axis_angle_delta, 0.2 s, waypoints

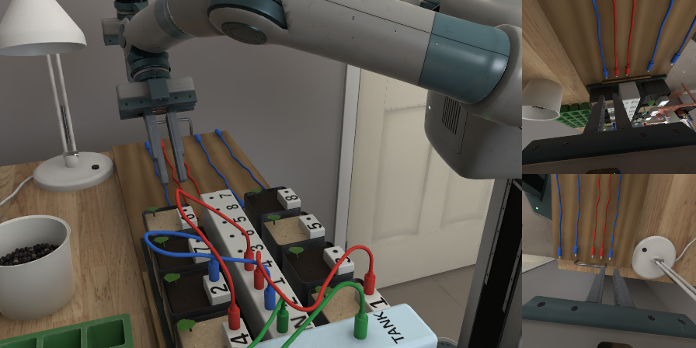R 734 -226 159, 1 -2 -100, 96 29 0, 19. L 624 123 129, -21 61 -76, -95 -32 0, 19. Base. Camera 499 879 520, -3 -89 -46, -100 3 -1

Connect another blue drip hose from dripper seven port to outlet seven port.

right position: 0.3 -0.6 0.0; rotation: -0.96 -0.22 0.18 1.1
left position: 0.3 -1.0 -3.7; rotation: 0.96 0.28 -0.05 4.2
base: 0.0 0.0 0.0
